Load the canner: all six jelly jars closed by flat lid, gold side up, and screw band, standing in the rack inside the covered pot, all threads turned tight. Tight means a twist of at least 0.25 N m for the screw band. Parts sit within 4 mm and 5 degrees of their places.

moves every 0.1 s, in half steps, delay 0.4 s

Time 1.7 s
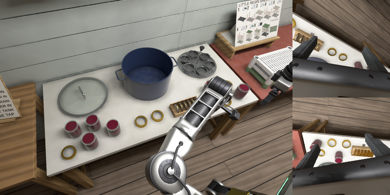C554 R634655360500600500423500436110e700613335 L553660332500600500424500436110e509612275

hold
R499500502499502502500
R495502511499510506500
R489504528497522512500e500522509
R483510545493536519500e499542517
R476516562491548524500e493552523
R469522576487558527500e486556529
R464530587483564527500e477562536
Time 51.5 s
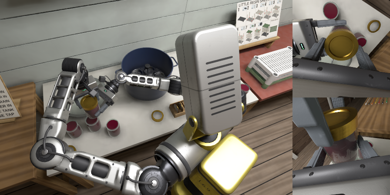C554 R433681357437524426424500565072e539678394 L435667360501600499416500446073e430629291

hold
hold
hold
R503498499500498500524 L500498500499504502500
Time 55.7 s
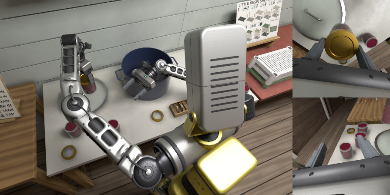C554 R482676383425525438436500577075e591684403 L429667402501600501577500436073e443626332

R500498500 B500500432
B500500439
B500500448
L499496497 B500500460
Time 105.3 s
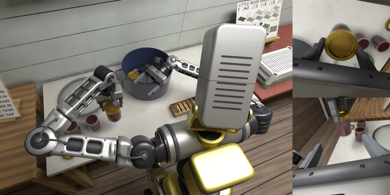C554 R493675386427525436434500575096e600675397 L461672361500600499411499454073e422629302

L530498521502394501500e513472524
L530498521500394500500e516472527
L530498521501394498500e517472525
R495500496 L529498522503394499500e518470524
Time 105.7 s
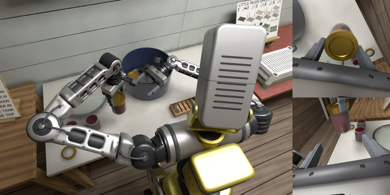C554 R493676386427525436434500575096e600675397 L468666366500600500470500404073e425621309

R486504487 L528496520502398501500e520470523
R467512471 L525496516500414500500e518476519
R449516454 L520496514501434498500e515480516
R439520447 L510498507501460498500
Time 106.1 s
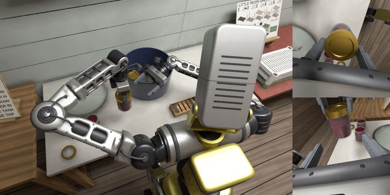C554 R493675386427525436434500575096e600675397 L474667371500600501548500412073e429615314

R440520448 L504498502500482500500
R460514464
R478506481499502502473
R492504494
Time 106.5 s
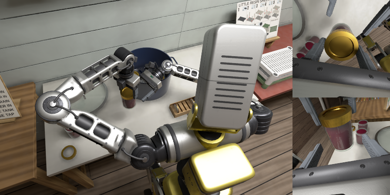C554 R483679377427524436434500575096e592676395 L479667374501600501585500447073e432611318

R499502497500500500500
R500500500500500500496
hold
hold
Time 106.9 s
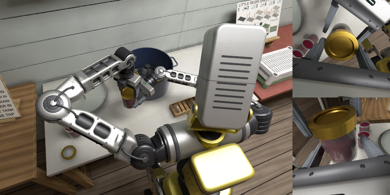C554 R476681372426524437435500576071e587678394 L479667374500600501586500449073e432611318

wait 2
L502496501500506500500
L502496501500518500500
L503496499501542498500
L501498498501566498500
L500498500500586500500e496512505
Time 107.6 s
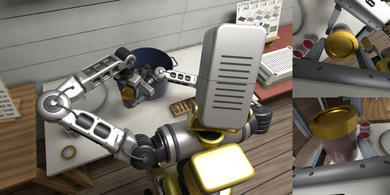C554 R476681372426524437435500576071e587678394 L479667374500600501585501447073e432611318

L500498500498598499500
L500496500500602500500
R500500500501500498500 L500498500500602500500e497512505
L500498500500602500500
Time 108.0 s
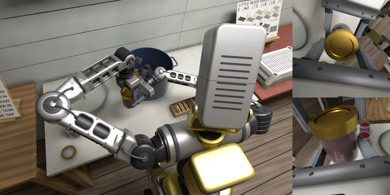C554 R476681372426524437435500576071e587678394 L479667374501600501552500415073e431613319

L502496501500602500500
L502496501500602500500e498508508
L500498500500602500500
L500498500500602500500
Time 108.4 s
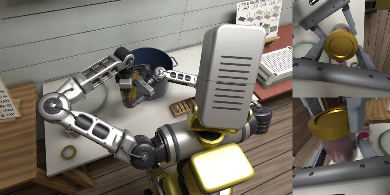C554 R476681372426524437435500576071e587678394 L479667374501600500488500401073e430616320

L500498500500600500500e497510505
L502496501500594500500
L503496499500584500500
L502498501500564500500e499504502
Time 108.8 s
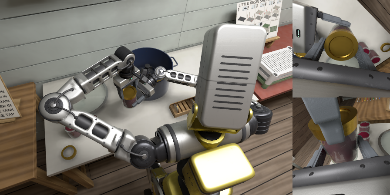C554 R477681372426524437435500576071e587678394 L479667374500600499422499437073e430618322

L501498498498546499500
L501496498500534500500
R501500498500496500507 L501496498500524500500
R501500498500496500506 L500498500500520500500
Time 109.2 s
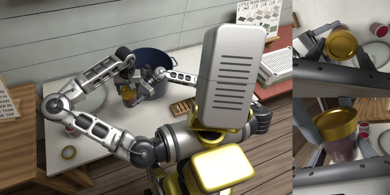C554 R476681372425524438436500577071e587678394 L479667374499600499400499497073e429621323

R501500498500496500508 L500498500500516500500
R501498498500496500507 L501496498500512500500
L501496498500508500500
hold
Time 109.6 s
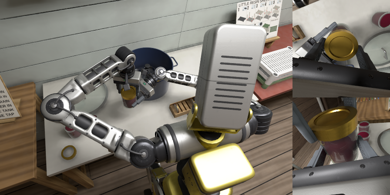C554 R476681372426524438436500577070e588678394 L479667374499600499402500518073e429622323

hold
hold
hold
R503500499500496500525
hold
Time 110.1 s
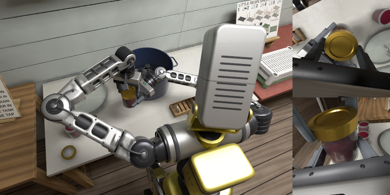C554 R476681372425524438436500577071e588678394 L479667374499600499403499523073e429622324

hold
R504498502
R509496509
R518494517 L500498500500498500500
R538488533
R552484544 L498496499500496500500
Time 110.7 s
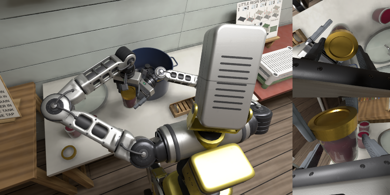C554 R477681372426525437435500576096e587678394 L479667374499600499403500526073e429622324

R552492540504496497500 L488494497500480500500
R543506522510488493480 L475492493500460500500
R529540494525474485500 L453490487502434501500e485502460
R522572468538460476500 L439486485502412501500e482504448
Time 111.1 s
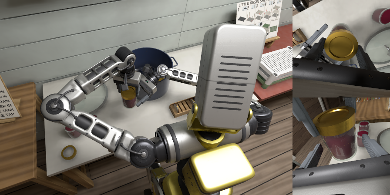C554 R481679376426524437435500576096e591677395 L479667374499600499403500525073e429622324

R519590454545450470500 L431484481502400501500e483508446
R520592452546448468500 L430484480500396500500e485512447
R517572464536456475500 L430484480500394500500e488514450
R513546477523470484500 L428484480502392501500e489518453
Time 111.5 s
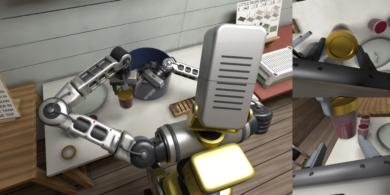C554 R491682380435534433428497569076e595674397 L473666372499600499400499495073e427623319

R507524490511484492500 L430484480502394501500e492516456
R502508496 L431486479500394500500e494516462
L430484480500394500500e496516467
L430484480500394500500e496516470
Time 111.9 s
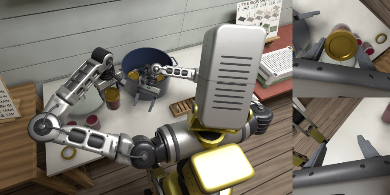C554 R495701371473568431406499535076e580666396 L456663368500600499441500419073e423626305

L430484480500394500500e497516474
L430486480500394500500e498514477
L435486483500402500500e500508482
L445486485500416500500e500506487
